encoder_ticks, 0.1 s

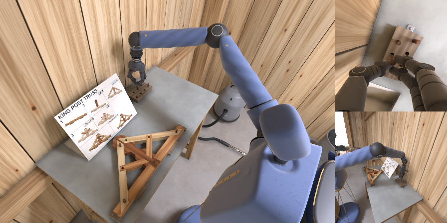R joints 118 21 -131 70 -70 34 -71, 960 -238 102, 1 0 -100, -89 -46 -1, 0, tips 0 -10 176, 15 14 179, -15 6 176. Torso joints 649. Base. Camera 192 523 1024, 36 -56 -74, -78 -62 10
3391,2286,558,2849,1255,2433,1241,0,0,-10,176,15,14,179,-15,6,176,649,0,0,2048

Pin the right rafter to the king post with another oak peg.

3429,2289,568,2899,1242,2442,1275,0,0,-4,174,15,5,176,-15,6,176,648,0,0,2048
